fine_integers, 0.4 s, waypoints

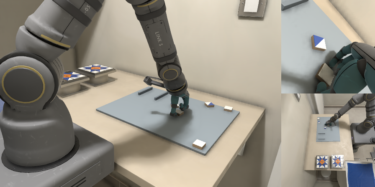R 495 -86 8, 0 0 -100, 100 -6 0, 21, tips 13 16 91, 14 63 92, 5 37 62. Base. Camera -130 -400 346, 74 57 -36, 62 -78 3
49471,-8621,838,-22826,-21536,-40,2124,1335,1600,9098,1384,6293,9166,532,3675,6207,0,0,0

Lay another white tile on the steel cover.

49453,-8643,830,-22833,-21528,-40,1044,1435,2200,9098,1485,5374,9166,534,3649,6171,63,79,-9
